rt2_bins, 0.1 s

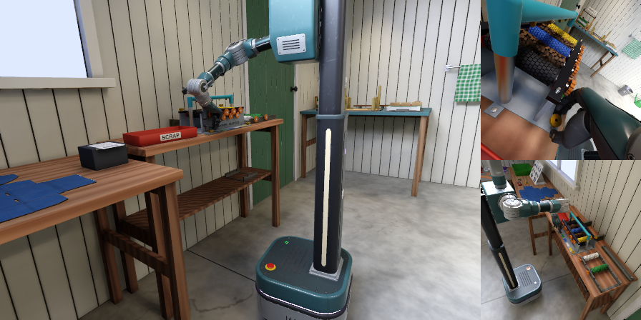R 478 1 853, 13 -2 -99, -14 -99 1, 38, tips 15 20 125, 24 73 126, 6 73 126, -10 42 64, -22 39 59. Base. Camera -282 1073 1015, 47 -85 -25, -88 -48 -4

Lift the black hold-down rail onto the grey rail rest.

0 125 128 141 128 128 128 152 128 128 128 128 128 128 128 128 128 128 128 128 128 128 128 128 128 128
